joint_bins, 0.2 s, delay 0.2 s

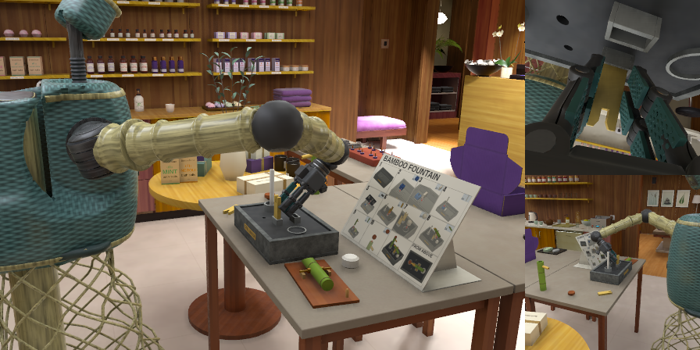R joints 109 48 59 100 134 101 -133, 603 -270 121, -71 6 -70, -6 -100 -3, 29. Torso joints 632. Base. Camera -35 -1578 606, 38 89 -26, 92 -39 0

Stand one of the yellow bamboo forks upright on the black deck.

127 128 128 128 127 127 127 24 128 128 128 128
